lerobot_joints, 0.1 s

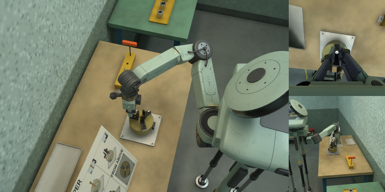R joints 72 110 -69 122 -62 96 45, 591 -30 132, 0 0 -100, 17 -98 0, 9. Torso joints 619. Base. Camera 349 616 1351, 14 -52 -84, -96 -29 1
{"j1.pos": 71.6, "j2.pos": 110.2, "j3.pos": -69.1, "j4.pos": 121.7, "j5.pos": -62.0, "j6.pos": 95.8, "j7.pos": 45.4, "grip.pos": 7, "t1.pos": 618.9, "forward.pos": 0.0, "left.pos": 0.0, "turn_left.pos": 0.0}

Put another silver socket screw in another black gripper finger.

{"j1.pos": 72.0, "j2.pos": 109.7, "j3.pos": -69.5, "j4.pos": 122.5, "j5.pos": -62.7, "j6.pos": 95.1, "j7.pos": 45.5, "grip.pos": 0, "t1.pos": 618.9, "forward.pos": -0.1, "left.pos": -0.1, "turn_left.pos": 0.0}
